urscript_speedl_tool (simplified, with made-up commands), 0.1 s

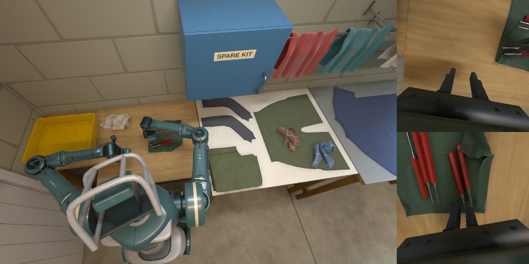R -261 1030 511, -1 100 1, 29 1 -96, 12. L -403 987 386, -3 97 26, 99 1 10, 34. Base. Camera 1080, 2 87 49, 100 -2 0

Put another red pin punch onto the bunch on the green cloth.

right: speedl(in_tool([-0.029, -0.002, 0.061, 0.00, 0.00, 0.00]), a=5)
right: rq_move(227)
left: speedl(in_tool([0.000, 0.000, 0.000, 0.00, 0.00, 0.00]), a=5)
left: rq_move(175)
set_base([0.000, 0.000, 0.00])
